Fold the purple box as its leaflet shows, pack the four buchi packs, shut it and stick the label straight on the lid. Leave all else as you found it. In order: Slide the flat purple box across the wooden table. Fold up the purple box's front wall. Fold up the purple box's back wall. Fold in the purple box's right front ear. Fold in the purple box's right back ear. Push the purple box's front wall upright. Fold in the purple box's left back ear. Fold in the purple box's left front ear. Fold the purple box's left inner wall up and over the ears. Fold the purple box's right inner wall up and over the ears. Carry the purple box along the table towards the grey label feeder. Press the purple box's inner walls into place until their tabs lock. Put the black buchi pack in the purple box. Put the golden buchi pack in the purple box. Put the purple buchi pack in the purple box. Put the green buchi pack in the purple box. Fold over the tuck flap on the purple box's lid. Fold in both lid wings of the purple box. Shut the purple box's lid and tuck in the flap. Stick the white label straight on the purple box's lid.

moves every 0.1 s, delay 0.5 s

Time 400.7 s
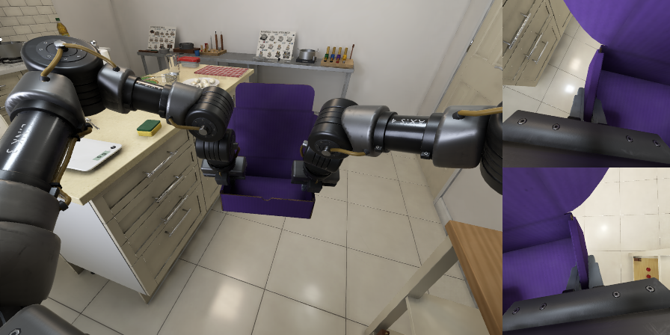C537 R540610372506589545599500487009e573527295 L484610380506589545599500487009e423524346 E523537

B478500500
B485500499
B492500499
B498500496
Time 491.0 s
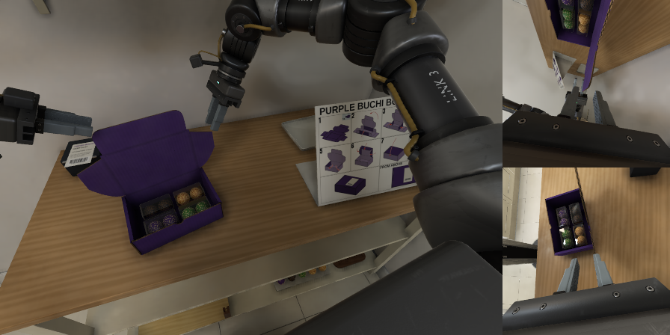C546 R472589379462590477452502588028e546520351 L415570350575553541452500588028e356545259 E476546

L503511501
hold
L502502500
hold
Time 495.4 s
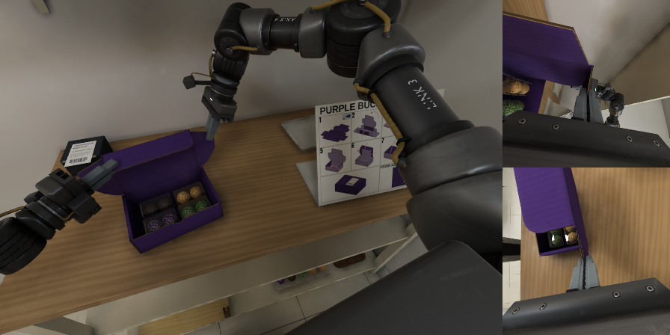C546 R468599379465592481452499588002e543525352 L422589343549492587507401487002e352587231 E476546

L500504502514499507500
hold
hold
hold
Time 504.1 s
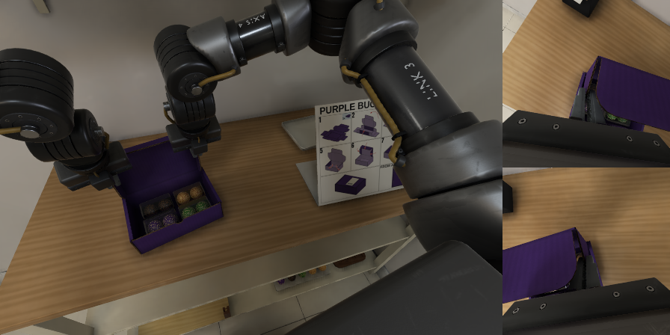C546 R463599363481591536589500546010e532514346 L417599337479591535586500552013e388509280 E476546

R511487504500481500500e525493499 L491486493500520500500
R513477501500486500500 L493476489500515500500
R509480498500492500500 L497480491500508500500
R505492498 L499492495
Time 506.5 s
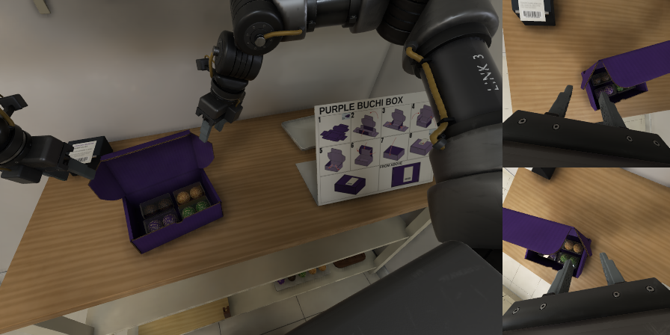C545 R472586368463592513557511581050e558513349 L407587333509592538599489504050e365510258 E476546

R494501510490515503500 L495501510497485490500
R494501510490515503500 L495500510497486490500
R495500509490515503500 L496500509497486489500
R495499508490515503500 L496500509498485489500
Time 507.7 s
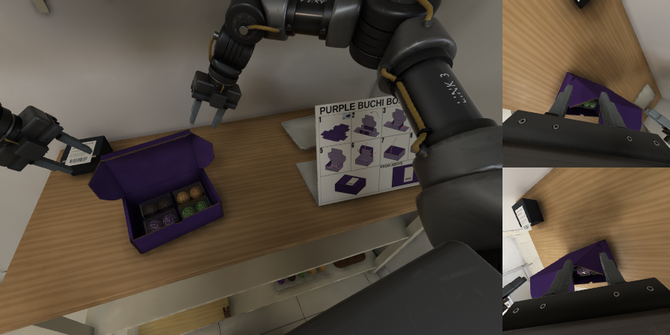C546 R466587379455589499587545520050e553523352 L401587344526589538564455562050e362519260 E476546

R490509485499505486500e457493483 L519510500488495506500
R491505485500509491500e474493488 L518505499492492505500
R491502485501508496500e488493493 L517502500497492503500
R490502484502505500500 L518502500501495501500
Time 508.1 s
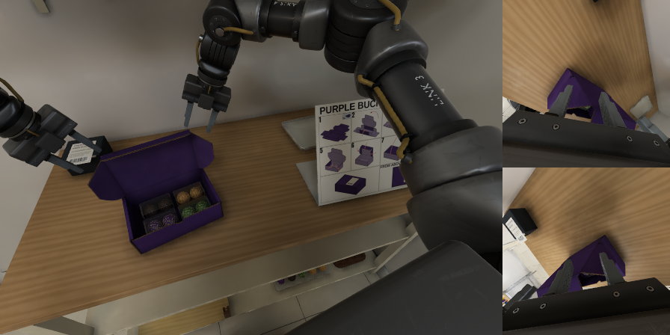C546 R461591379465593494593536504050e539523351 L404591348525593526554464576050e370520270 E476546

R496504483502501503500 L517504494504499500500
R504507481502497505500 L515507487505503499500
R508509480502495506500 L514508483506504499500e480504486
R509509480502495506500 L513509482506504499500e481503486
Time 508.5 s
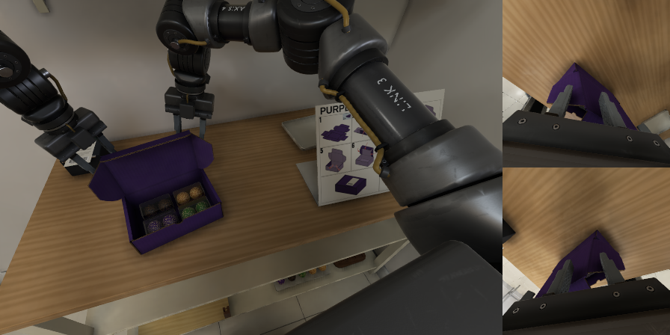C546 R456596372484598493599516494050e521520344 L412596349515598510549484586050e385518283 E476546

R509511480503496505500 L512510482507504500500
R509514481504497505500 L511512483507504501500
R508515483505497505500 L510514484507503501500
R507517484505497505500 L509516486507502502500
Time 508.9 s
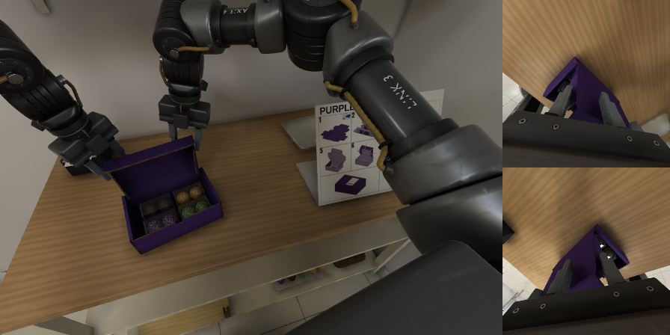C546 R455598366481598496598519494050e526520346 L417598346514598514548481586050e382519281 E476546

R506519486506497504500 L508518487507502502500
R506519488506498504500 L507519489506502502500
R508516493504498504500 L502516490505502501500
R509511497502499503500 L497510491503501501500
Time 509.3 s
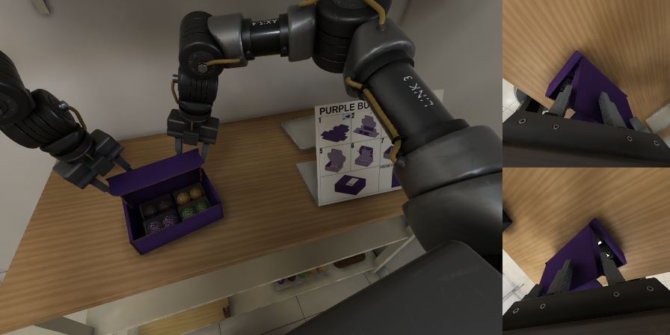C546 R460603358473596501596527501050e539524351 L422603338514596523554473580050e374522276 E476546

R507505499501499501500e510508503 L496504494
L499502497
hold
hold
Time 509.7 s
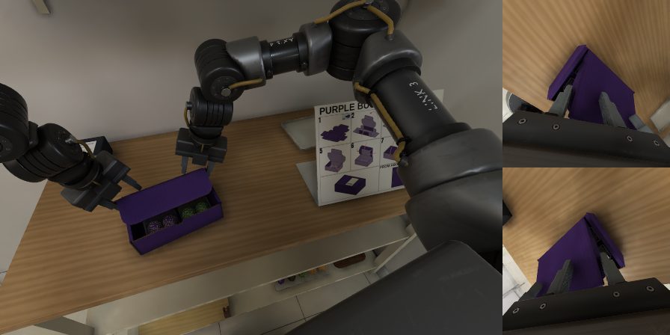C546 R462609353468594508595532506051e543528353 L425609333512594531556468576050e372526275 E476546

L500500500
hold
R501489501500500500497 L500500500501500500500
R502469502
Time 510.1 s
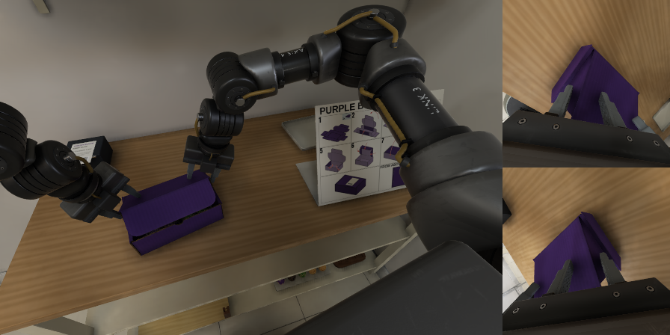C546 R465612352465593509594534508050e547531354 L424612330511593534557466575050e370527273 E476546

R501459498500503501500
R499465492499509503500
R497480485498516505500
R494491480498521506500
R493497477498524507500
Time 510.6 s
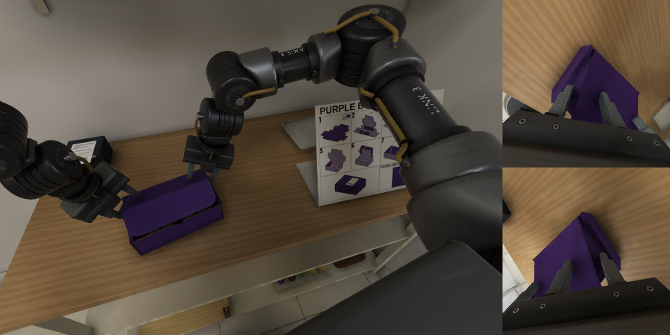C546 R465611352465593509594534508050e548530354 L424612330511593534557466575050e370527273 E476546

R493499476497525508500e482492495
R493500476497526509500
R493499475497525508500
R493499475497525508500e464482485
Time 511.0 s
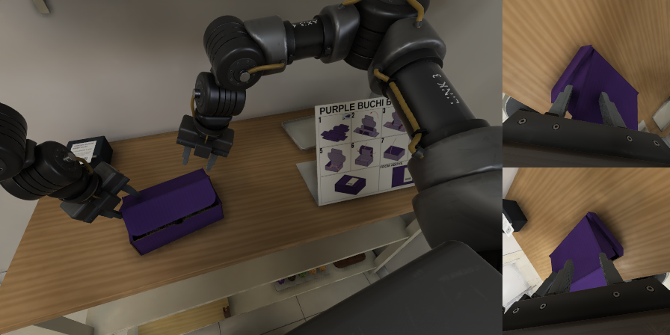C546 R464597348462592514592539492047e548522352 L424612330511593535557466575050e369528273 E476546

R493499475497526508500e459472477
R494501477498525508500e458469472
R494502480498523507500e458471467
R494506487498517505500e466484475
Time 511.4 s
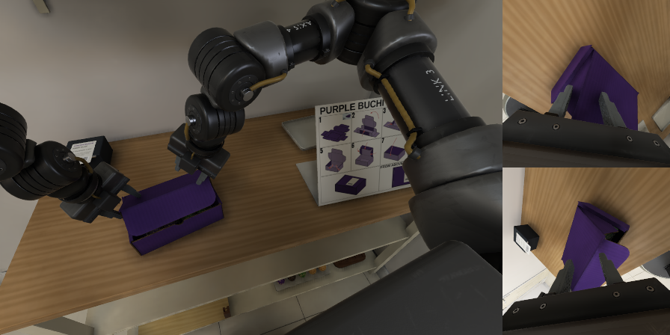C546 R461596338459588525577548458047e538518349 L424612330511593535557466575050e369528273 E476546

R493513497498510503500
R492518505
R491521510500501500500
R493517509
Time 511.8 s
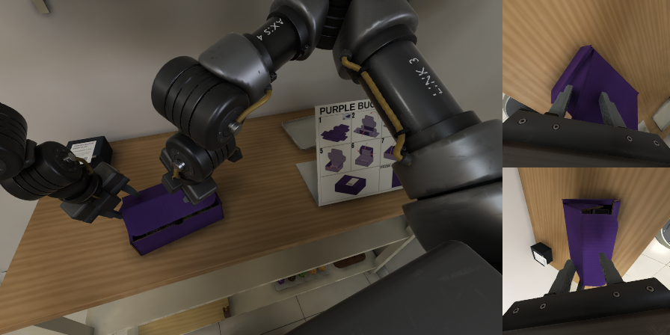C546 R459596329460584536555553436047e525509341 L424612330511593535557466575050e370528273 E476546

hold
R499501500
hold
hold
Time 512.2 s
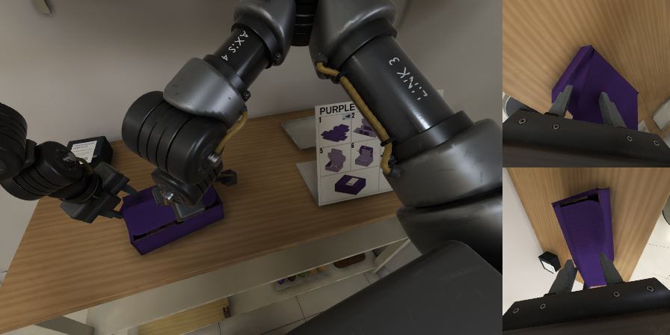C545 R456601327462583541540554426047e515508336 L424612330511593535557465574050e370528273 E476546

hold
hold
R500500501
hold
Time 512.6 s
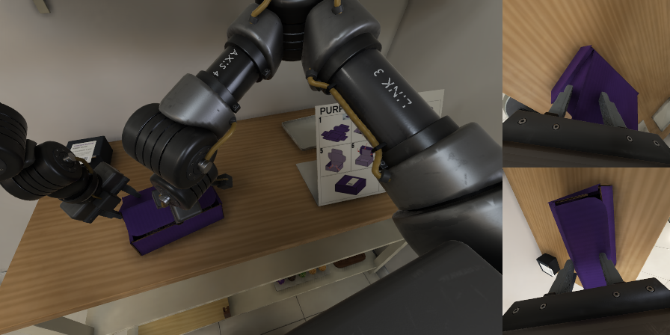C546 R454605329462583541540555426047e513513337 L424612330511593535557465575050e370528273 E476546

hold
hold
L496480502
L492463506499502500500e501475490
R500500500 L496469518500506500500e506480497
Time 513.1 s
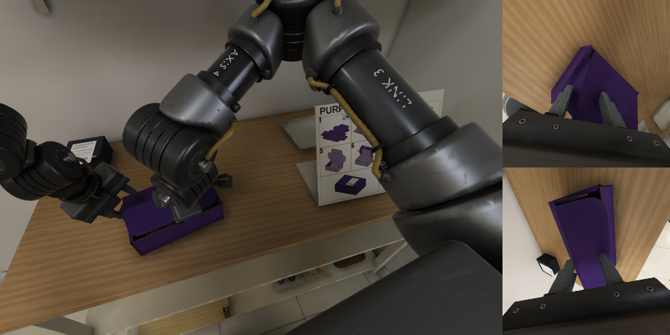C546 R454605329462583541540554426047e513513337 L424612330511593535557465575050e369528273 E476546

L504488530500510500500
L510505540500514499500
L513514546501517499500
L514519548501518499500
L514519547501517499500
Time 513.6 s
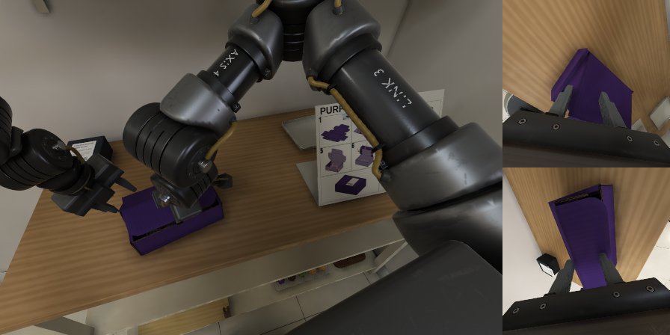C546 R454605329462583541540555426047e513513338 L422603332512593534559466573050e370521271 E476546

L514520542501516498500
L512522535502514499500
L507529521501508500500
L504535507501503500500
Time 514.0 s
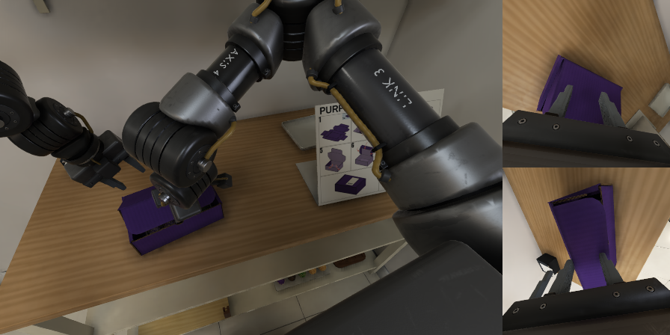C546 R454605329462583541540554426047e513513337 L427605349520593531573465559050e379526281 E476546

L502539498
L501537496e498523502
L503527494e497513500
L504515492
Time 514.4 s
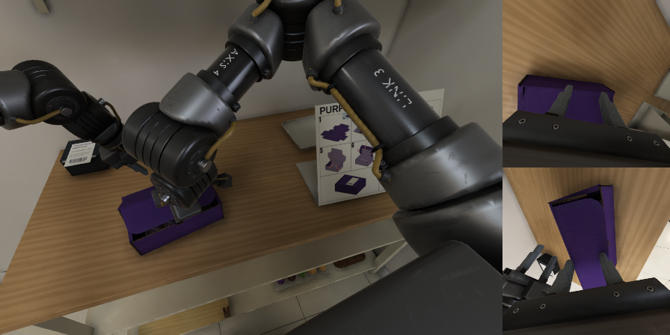C546 R454605329462583541540555426047e513513337 L432614365528592526583463542050e391534291 E476546

L503505494
hold
hold
hold
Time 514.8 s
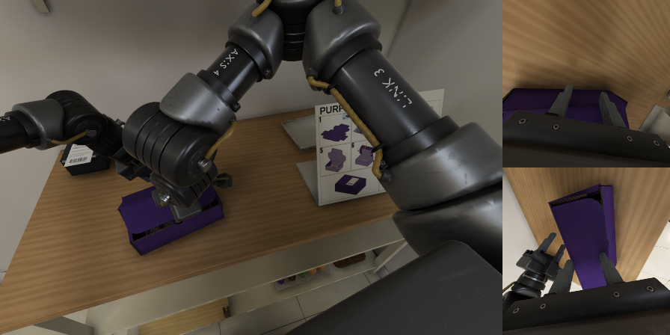C546 R454605329462583541540555426047e513513338 L433628365528592526584463540050e391542293 E476546

R499507504498500499500
R497513508496500498500
R495516513496500498500
R492517518
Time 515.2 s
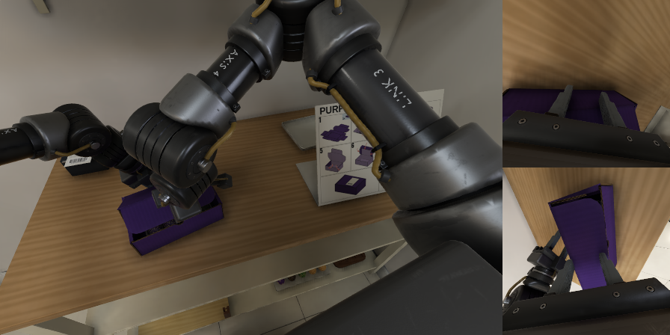C546 R454605329462583541540555426047e513513337 L434632363528592526584463541050e390544292 E476546

R489518523
R487517526499501500500
R498501502500500500500 L499502501500500500500
R500501500
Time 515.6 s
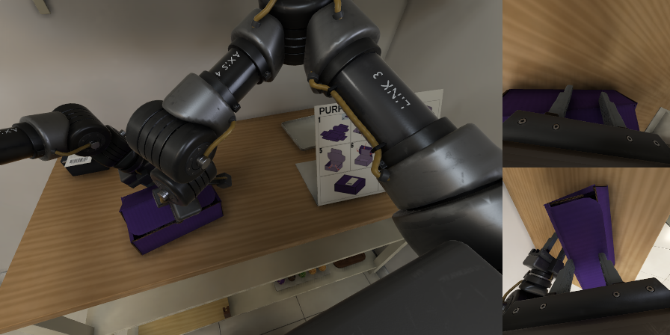C545 R453608330464585538541551425045e514516340 L432631365527592528583463541050e389544293 E476546

R498505500498499499497
hold
hold
L498477501
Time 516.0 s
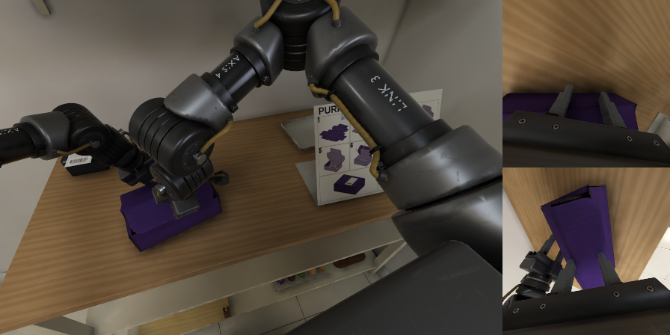C545 R452608332464585538541551424044e515518342 L431631367525592530583463543050e390545293 E476546

R499502502500500500500 L495456500499501499500
R499502502 L498449490497501498500
L506458478495501496500
L512468468493500495500
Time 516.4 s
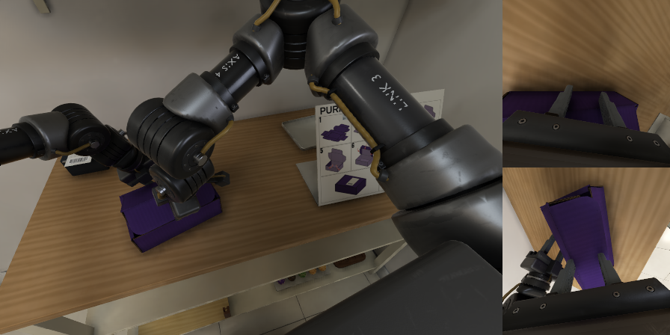C546 R453608331464586537542550424043e515517341 L431632366525592530583464543050e390544292 E476546

L515478464492500494500
L512492473494501496500
L507505486
L505512493e500504501
